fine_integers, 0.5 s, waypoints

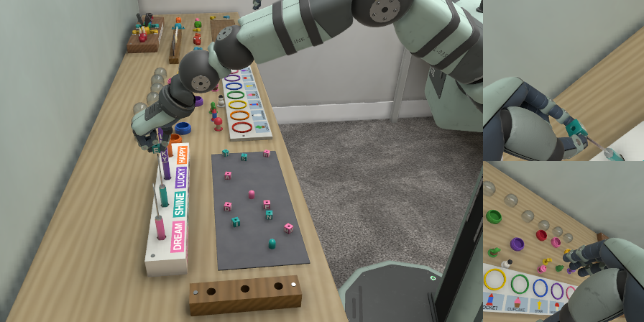R 546 -265 331, 0 0 -100, 97 -26 0, 81, tips 13 -10 103, 18 89 104, 3 90 105, -11 90 102. L 681 305 188, 8 -22 -97, -94 -33 0, 5, tips 13 -26 104, 13 -49 106, 6 -37 54, -9 -35 48. Base. Camera 361 940 600, 19 -82 -54, -98 -22 -1
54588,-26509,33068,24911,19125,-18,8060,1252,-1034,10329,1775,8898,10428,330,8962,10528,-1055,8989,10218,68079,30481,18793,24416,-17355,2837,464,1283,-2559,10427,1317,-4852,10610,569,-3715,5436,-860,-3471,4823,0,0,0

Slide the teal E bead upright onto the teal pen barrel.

54581,-26527,33066,24906,19119,-25,8060,1251,-1032,10330,1776,8896,10428,329,8961,10529,-1056,8988,10219,68051,30358,15790,24631,-17055,2836,0,1359,-3347,10232,1431,-4033,10360,563,-3710,5417,-858,-3423,4895,9,-6,-4
